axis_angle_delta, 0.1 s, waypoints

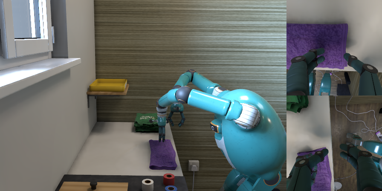R 363 -240 113, 0 0 -100, -100 -1 0, 29, tips 0 -24 145, 12 22 147, -12 22 147. L 469 -153 46, 0 -1 -100, 0 -100 1, 49, tips 0 33 146, 12 -33 147, -12 -33 147. Base. Camera 595 1582 702, 0 -98 -21, -100 0 1

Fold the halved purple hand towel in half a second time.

right position: 0.0 0.0 0.0; gripper: 2.8; thumb: 0.0 0.0 0.0; index: 0.0 -0.1 0.0; middle: 0.0 -0.1 0.0
left position: 0.0 0.5 -2.1; rotation: -0.22 -0.08 -0.97 0.9; gripper: 4.9; thumb: 0.0 0.0 0.0; middle: 0.0 0.0 0.0
base: 0.1 0.0 0.0
